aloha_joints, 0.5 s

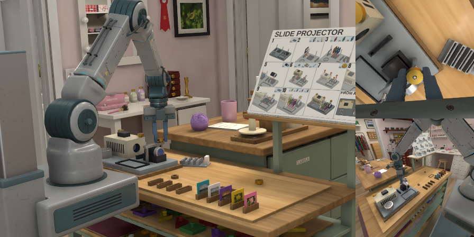R joints -5 39 17 97 -15 46 -21, 573 163 115, 0 0 -100, 76 -65 0, 25. Torso joints 510. Base. Camera -792 -1128 505, 74 65 -17, 65 -75 -5
[-0.088, 0.678, 0.304, 1.696, -0.261, 0.804, -0.358, 0.23, 0.510, 0.000, 0.000, 0.000]

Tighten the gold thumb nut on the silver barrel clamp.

[-0.307, 0.657, 0.000, 1.693, 0.006, 0.793, 0.646, 0.00, 0.510, 0.000, 0.000, 0.000]
